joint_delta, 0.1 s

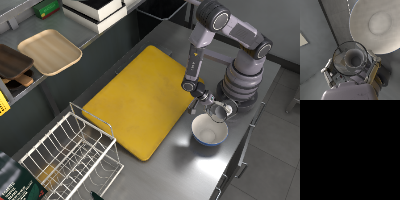R joints 30 46 131 -131 -49 -80, 256 -21 155, -11 72 -69, -1 -69 -72, 82. Camera 943 42 1034, -54 -31 -78, -50 87 0

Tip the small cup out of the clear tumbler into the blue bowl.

R500500498496497504490
